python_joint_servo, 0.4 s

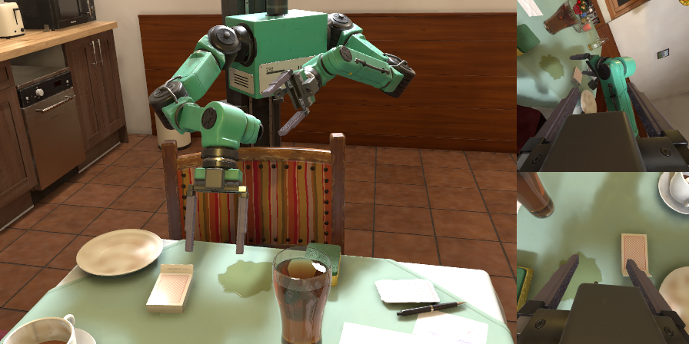R joints 44 57 -39 79 39 -74 53, 582 -503 83, 42 -35 -84, -64 -77 0, 80. L joints 64 11 -67 103 -149 38 -75, 425 -260 248, 47 -86 -18, -20 -30 93, 80. Torso joints 669. Camera 1276 -830 557, -78 48 -40, 53 85 -3
right.servo_j([0.775, 0.988, -0.680, 1.380, 0.682, -1.294, 0.926])
right.gripper.move(0.080)
left.servo_j([1.114, 0.191, -1.177, 1.800, -2.598, 0.656, -1.301])
left.gripper.move(0.080)
torso.move(0.669)

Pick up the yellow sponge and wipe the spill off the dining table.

right.servo_j([0.930, 0.741, -0.763, 1.302, 0.592, -1.490, 1.050])
left.servo_j([1.114, 0.191, -1.177, 1.801, -2.599, 0.657, -1.301])
